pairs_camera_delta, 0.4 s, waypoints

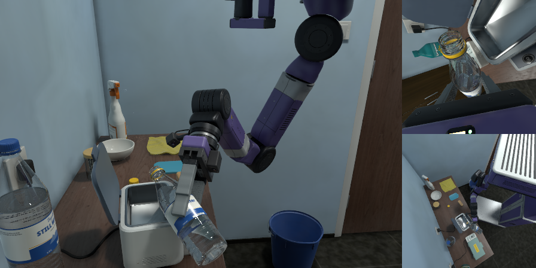R -30 152 573, -21 84 -51, 21 54 81, 60. Camera 501, -1 -94 -35

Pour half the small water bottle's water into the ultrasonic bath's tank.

position x=+3 y=+6 z=-2 rotation rx=-9.3 ry=+2.4 rz=-6.3 grip=-6
